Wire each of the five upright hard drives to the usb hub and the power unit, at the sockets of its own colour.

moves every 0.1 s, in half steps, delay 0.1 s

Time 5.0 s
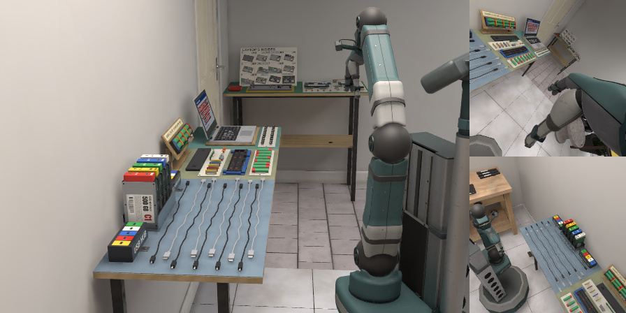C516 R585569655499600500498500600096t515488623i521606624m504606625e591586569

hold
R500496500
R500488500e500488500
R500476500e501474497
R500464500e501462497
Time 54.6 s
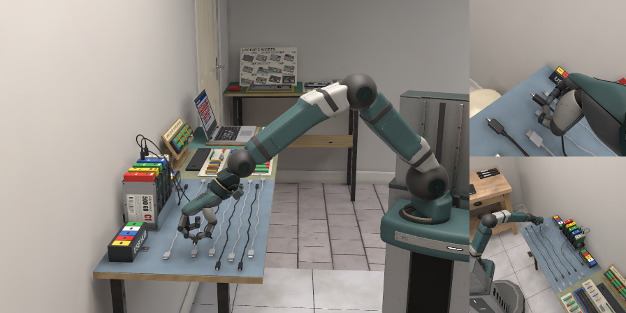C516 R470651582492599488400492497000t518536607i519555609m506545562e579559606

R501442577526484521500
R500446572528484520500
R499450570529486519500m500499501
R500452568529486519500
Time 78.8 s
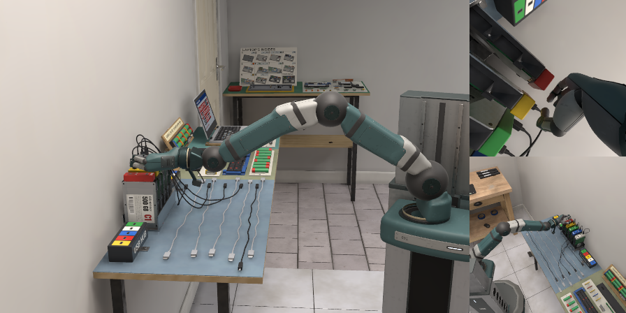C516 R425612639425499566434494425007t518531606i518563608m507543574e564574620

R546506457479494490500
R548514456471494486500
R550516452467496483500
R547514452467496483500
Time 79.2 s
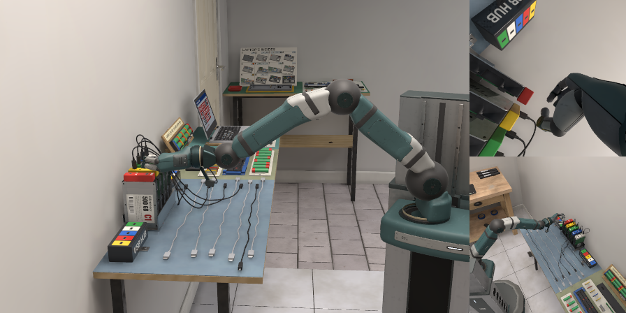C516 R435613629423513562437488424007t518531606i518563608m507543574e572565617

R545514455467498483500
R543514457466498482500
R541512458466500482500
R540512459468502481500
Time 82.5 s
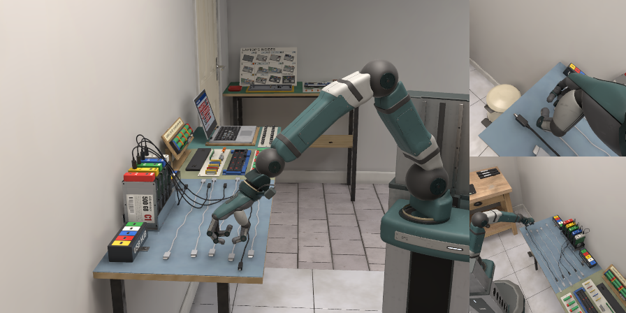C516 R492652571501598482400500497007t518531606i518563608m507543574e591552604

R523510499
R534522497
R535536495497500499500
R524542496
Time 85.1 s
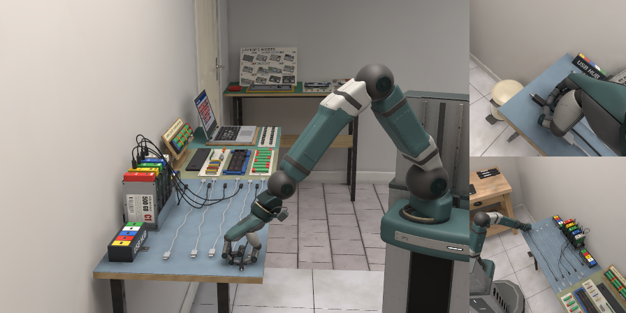C516 R499667570501598481400500497000t518535606i519555608m507543570e588554602

Ri501495497m500500497
R501504502t501507497i502493496m500500497
R498490501t502515492i503486491m500500497
R492472503502500499500t503522486i505480485m500501498
R487452509503498501500m500501498
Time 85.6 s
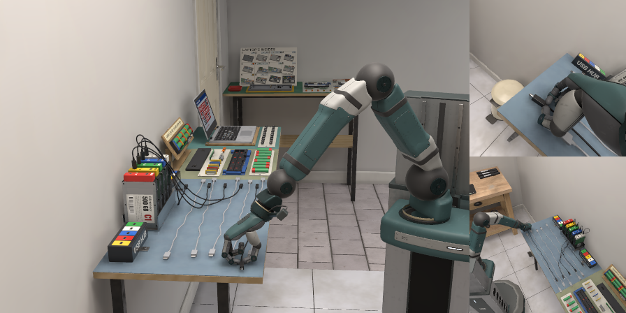C516 R499665570501598481400501497000t518535606i519555608m507544566e588554602

R485440520503498505500t502516490i503485490m500500497
R482432541511492512500t501512493i502489493m500500497
R477426559517486518500t501510495i502491495
R478426568522486522500i502490495m500501499
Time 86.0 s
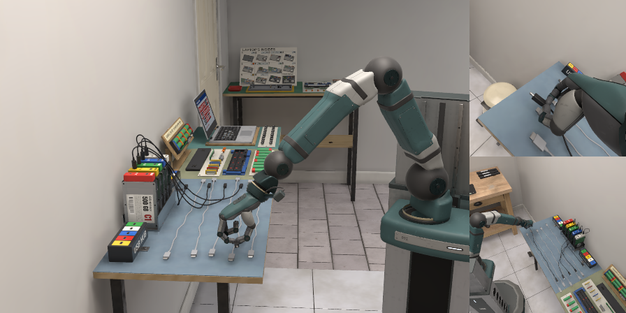C516 R495652577495599487400494492000t518538605i520552607m507544563e594550605

R478428568523484523500i502490494
R479432565524484522500
R477436563527484523500
R481440561529484522500
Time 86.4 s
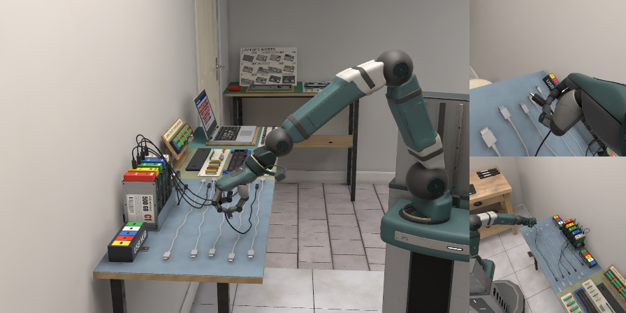C516 R489636591479598503404481478000t518538606i519552607m507545562e602547610

R483444557529486519500t501512494i502488493
R482446556529486519500i502489493
R481448554531488520500t501511494
R480450552531488520500
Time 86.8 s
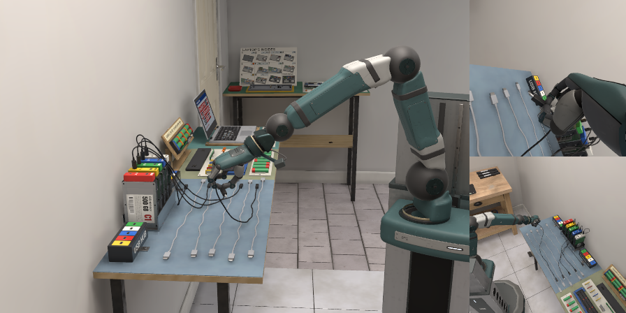C516 R485624604464591521411473462000t518538606i520552608m507545562e607545613

R477450552531488518500
R471454551533490517500
R465458548533490517500
R456466542533490517500t501514492i502487491
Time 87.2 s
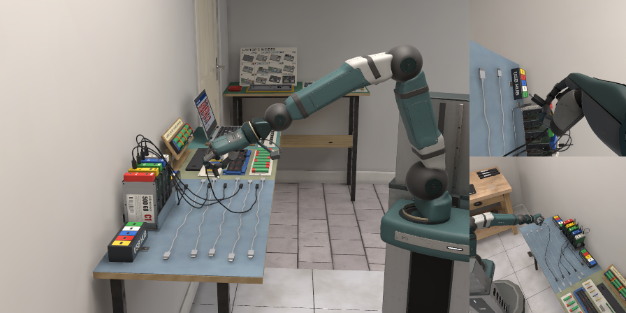C516 R479613615450578537419472448000t518538606i520552608m507545562e609544614

R446472538533490517500t502516490i503485489
R441480535533490517500t502518488i503483487
R435486529533490517500t503520487i504481486
R431492522534490515500t503522485i505480484
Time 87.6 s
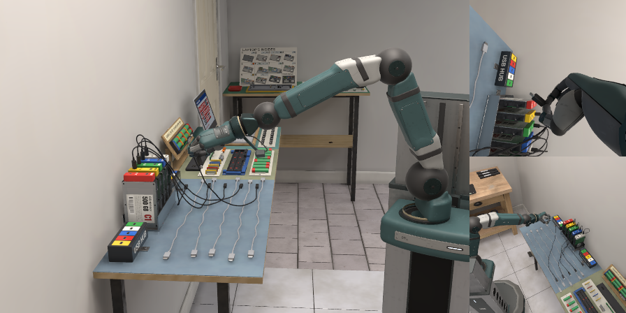C516 R466606623438560551426478436000t518538606i519551608m507545562e603546615

R426498519534490515500t504523484i505479483
R421500515534492515500i505479482
R420504513534492515500
R415504514534494515500
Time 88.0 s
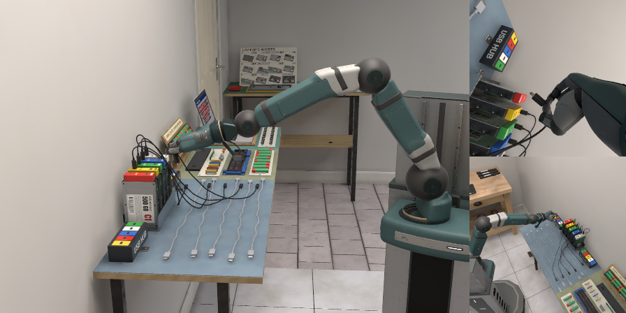C516 R449605628429539559433488427000t518538606i519551608m507545562e589552616

R412504513534494515500
R414506512531496513500
R418508511527496511500
R431510508517498508500
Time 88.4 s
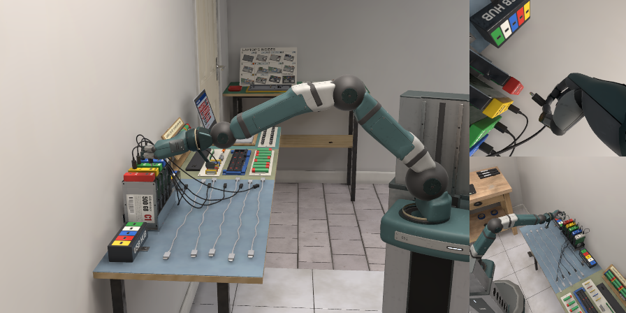C516 R430605631424517563436500423000t518538606i519551608m507545562e574564617

R446512505
R461510502501500502500
R472508502t503522485i505480484
R484504501t503520487i504481486
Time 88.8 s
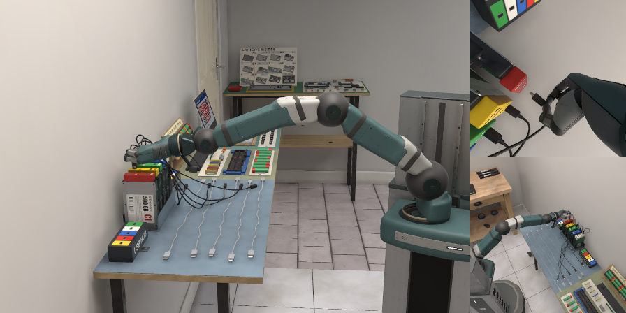C516 R419607633424511564436503423000t518538606i519551608m507545562e564575618

R490502499t502516490i503485489m500501499
R494502499t502512493i503488492
hold
Rm500500501
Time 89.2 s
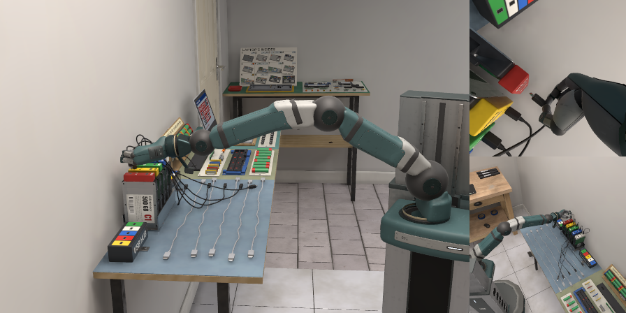C516 R417608633424511564436502423000t518538606i519552608m507546561e561578618

hold
hold
R500500500501500502500
R502500499501500504500
R502502499502500506500
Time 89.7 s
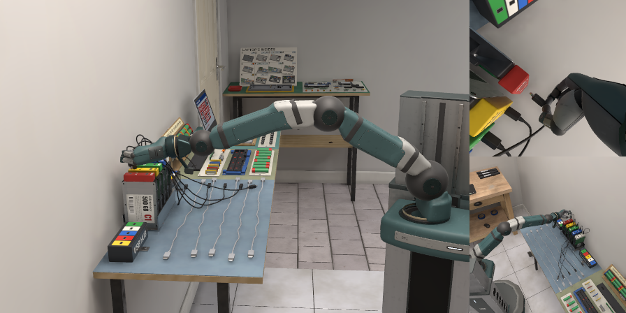C516 R417608633424510564436502423000t518538606i519552608m507546562e561578618

R500502500502500506500
R500504500502500506500
R502504499502500506500
R502504499503500508500
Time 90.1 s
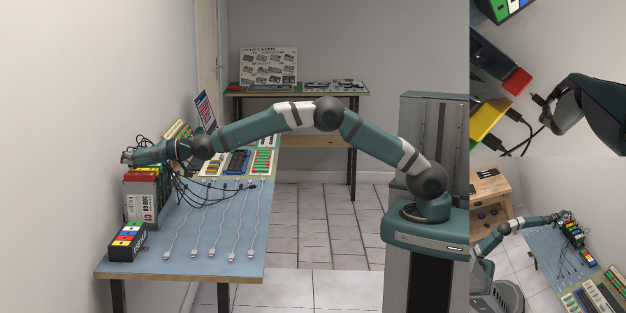C516 R417608633423506564436500423000t518538606i519552608m507546562e561578618

R502504499504500509500
R502506499504500509500
R502508499502500511500
R500510500501500509500
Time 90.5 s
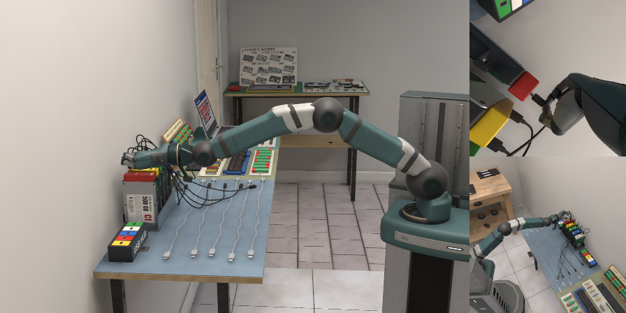C516 R418609633423499564436497423000t518538606i519552608m507546562e561579618

R500510500
R500510500
R500510500
R500512500
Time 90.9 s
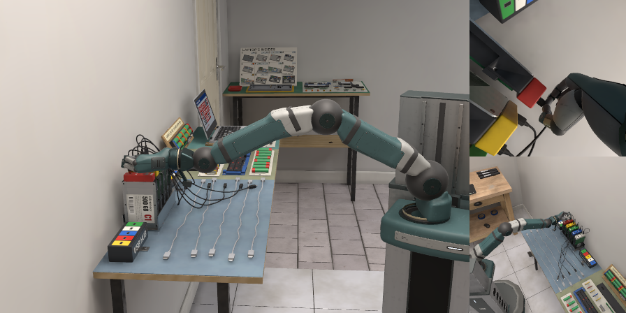C516 R418611633423497564436496423000t518538606i519552608m507546562e560580618

R500514500t502514491i503486490m500499500
R500518500t503517490i504484488
R500520500t503519488i504482486
R498522501t504521486i505481484
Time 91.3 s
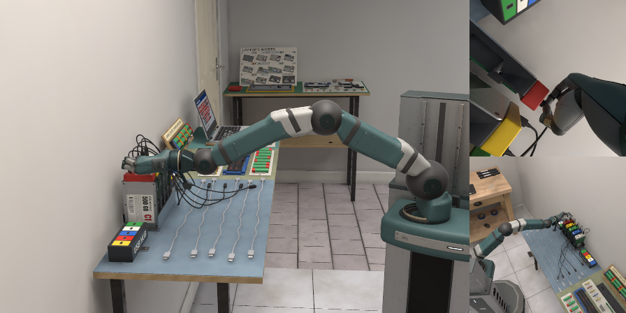C516 R418612633423496564436495423000t517538606i519552608m507545562e559581618

R497526499t504523484i505479482
R497528499501500497500t505524483i506478481
R498524501
R498530501
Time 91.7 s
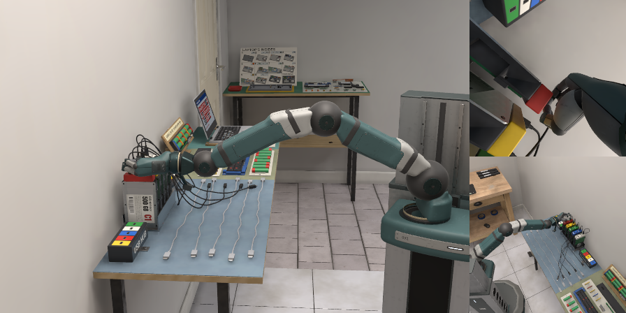C516 R418613633423496564436495423000t516539606i519552609m507545562e559582618

R497534499
R497504499501500497500
hold
R497504499
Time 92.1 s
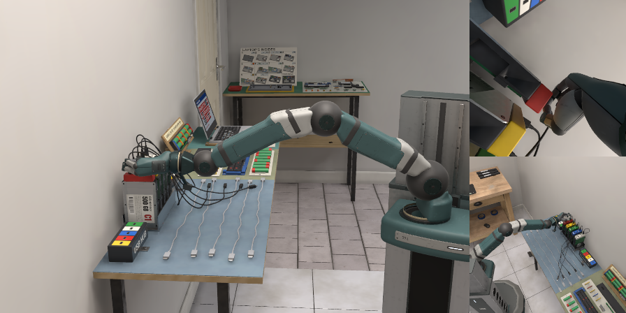C516 R418613633423497564436495423000t516539606i519552609m507545562e559581618

hold
hold
hold
R500500500
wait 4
Rt504518488i504483486m500500502
Rt502506495i501497494m499499507
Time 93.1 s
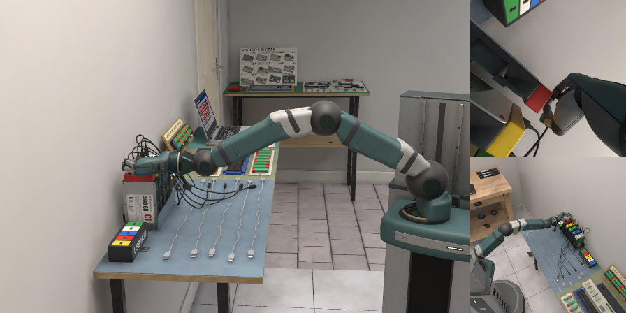C516 R418613633423497564436496423000t516539607i519552609m507545562e559581618

Rt501494501i499509499
Rt501492500i499511499m500499509
Rt501491501i499511500
Ri499505500m500500505
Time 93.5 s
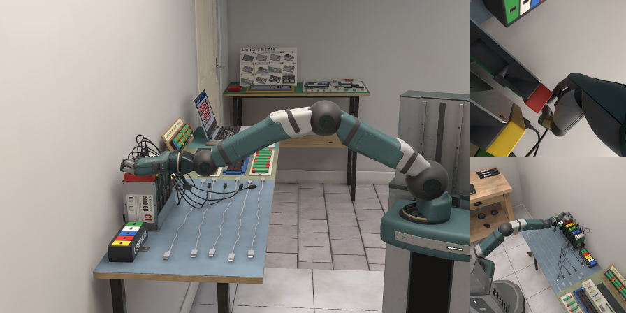C516 R418613633423497564436496423003t517534606i518560607m506543571e559581618

Rt500499500
Ri500499501
R506502494
R514502488500498500500
R524496482
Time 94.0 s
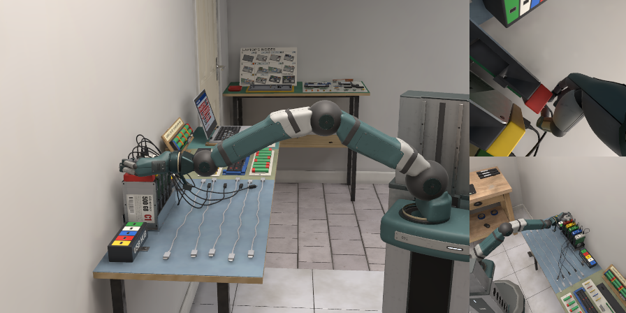C516 R418614632423497564437496423007t518531606i518563608m506543574e559581618

R530492477500498500500
R535486474500496500500
R538482474499496498500
R547484505493500493500
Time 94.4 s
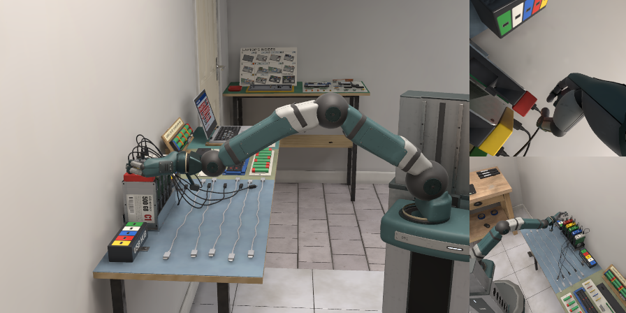C516 R424612627421496562438496421007t518531606i518563608m506543574e564574616

R554490541485506488500
R561492565478510486500
R565494575475514481500
R563496576472514480500
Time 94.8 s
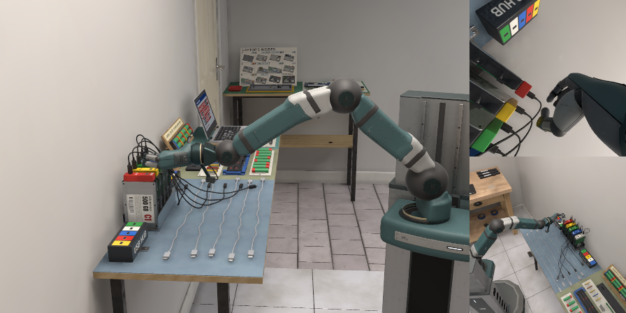C516 R436610634424508564435493424007t517531606i518563608m506543574e573564618

R556502576472516483500
R549510576472518483500
R545516574472518483500
R538522571472518483500
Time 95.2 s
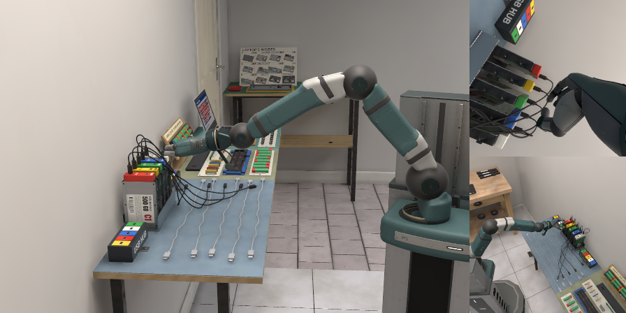C516 R449612649434532568426487434007t517531606i518563608m506543574e583557622

R532524570473520485500
R530526569473520485500
R530526566474520486500
R529526565472522487500
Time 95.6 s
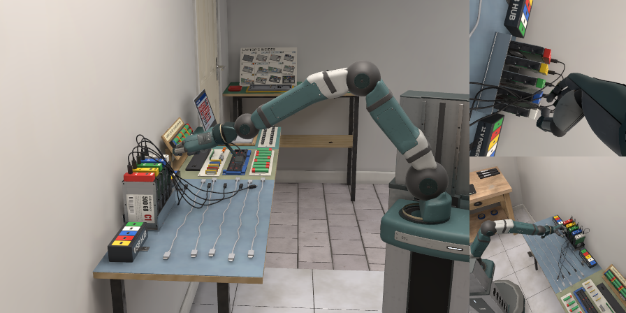C516 R457618664449554567416484449007t517531606i518563608m506543574e586555626

R529526565472522487500
R529528565475522488500
R527528566475524488500
R527528566473524489500
